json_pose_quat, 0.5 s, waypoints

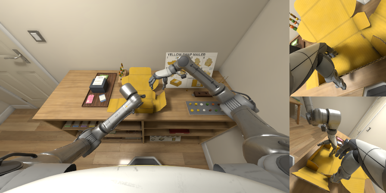R 595 -82 171, -11 19 -98, 2 98 19, 65, tips 10 -1 134, 25 80 136, 6 80 135, -11 81 132. L 522 79 35, -30 -2 -95, -95 -8 30, 103, tips 9 9 133, 25 -111 135, 6 -109 135, -11 -112 131. Base. Head 0 52. Camera 130 -1 667, 61 0 -79, 0 -100 0
{"right": {"position": [0.595, -0.082, 0.171], "rotation": [0.056, -0.003, -0.994, -0.096], "gripper": 0.065, "thumb": [0.010, -0.001, 0.134], "index": [0.025, 0.080, 0.136], "middle": [0.006, 0.080, 0.135], "ring": [-0.011, 0.081, 0.132]}, "left": {"position": [0.522, 0.079, 0.035], "rotation": [0.111, 0.729, -0.668, -0.105], "gripper": 0.103, "thumb": [0.009, 0.009, 0.133], "index": [0.025, -0.111, 0.135], "middle": [0.006, -0.109, 0.135], "ring": [-0.011, -0.112, 0.131]}, "base": [0.000, 0.000, 0.000], "head": [0.000, 0.907]}

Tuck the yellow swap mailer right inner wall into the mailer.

{"right": {"position": [0.626, -0.060, 0.127], "rotation": [0.087, -0.007, -0.996, -0.003], "gripper": 0.058, "thumb": [0.011, 0.004, 0.133], "index": [0.025, 0.077, 0.136], "middle": [0.006, 0.077, 0.135], "ring": [-0.011, 0.078, 0.132]}, "left": {"position": [0.520, 0.080, 0.030], "rotation": [0.119, 0.727, -0.668, -0.110], "gripper": 0.102, "thumb": [0.009, 0.006, 0.134], "index": [0.025, -0.110, 0.136], "middle": [0.008, -0.113, 0.137], "ring": [-0.011, -0.111, 0.131]}}
